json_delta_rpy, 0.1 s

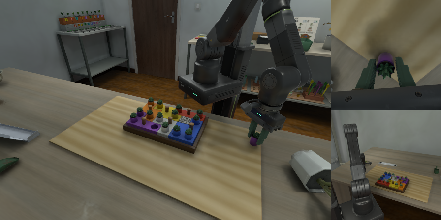R 206 464 40, 0 0 -100, -14 -99 0, 33. Base. Camera 715 707 454, -40 -74 -54, -88 48 0

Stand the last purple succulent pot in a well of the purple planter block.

{"arm": {"position": {"x": -0.1, "y": 0.7, "z": -0.5}, "grip": 0.23}}
